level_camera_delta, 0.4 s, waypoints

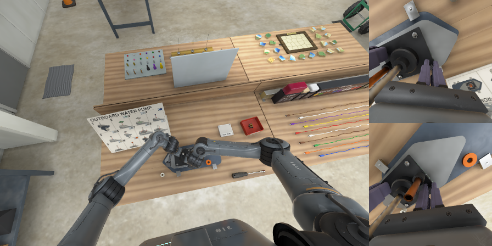R 45 886 79, -4 100 3, 95 5 -32, 9. L -61 887 136, 4 100 -3, -91 5 41, 10. Base. Head -12 69. Camera 966, 0 93 36, 100 0 0

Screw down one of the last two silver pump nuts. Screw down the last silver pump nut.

R500500499496582503497 L501500500504582498497 B500500500
